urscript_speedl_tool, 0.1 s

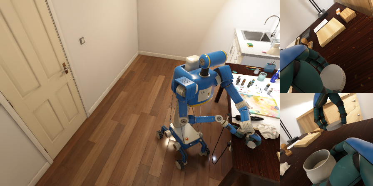R 901 1246 891, 92 39 -2, -3 0 -100, 57, tips 15 11 124, 21 82 125, 4 83 125. L 892 1190 732, 1 100 -2, -98 1 18, 57, tips 15 -11 125, 21 -83 126, 4 -82 125. Base. Camera 1272, -1 65 76, 100 2 0

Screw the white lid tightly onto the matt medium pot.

speedl(in_tool([0.000, 0.000, 0.000, 0.00, 0.00, 0.00]), a=5) # right
rq_move(144) # right
set_thumb([0.000, 0.000, 0.000]) # right
set_index([0.000, 0.000, 0.000]) # right
set_middle([0.000, 0.000, 0.000]) # right
speedl(in_tool([-0.077, 0.000, -0.014, -0.04, -0.05, -0.15]), a=5) # left
rq_move(143) # left
set_thumb([0.000, 0.000, 0.000]) # left
set_index([0.000, 0.000, 0.000]) # left
set_middle([0.000, 0.000, 0.000]) # left
set_base([0.000, 0.000, 0.00])
